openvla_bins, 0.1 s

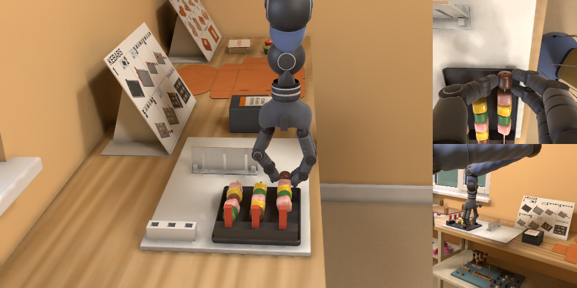R 150 65 1298, 4 92 40, 98 4 -17, 22, tips 0 -23 176, 15 21 178, -15 21 178. Base. Camera 651, -4 -91 -40

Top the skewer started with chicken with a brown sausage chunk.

128 129 127 128 128 128 12 128 128 128 128 128 128 128 128 128 128 128 128
